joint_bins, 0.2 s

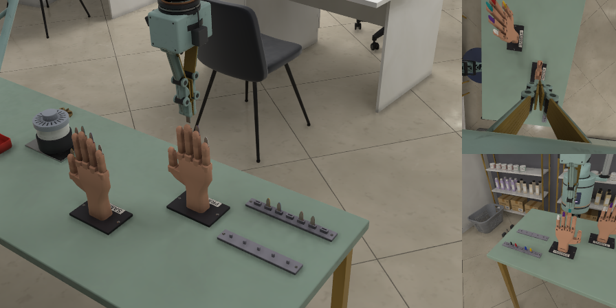R joints -8 32 95 0 53 -82, 805 111 1137, 0 0 -100, 100 0 0, 1. Torso joints 166. Camera -165 -738 1869, 66 50 -56, 58 -81 -3

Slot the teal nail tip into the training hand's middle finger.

128 129 128 128 127 128 0 128
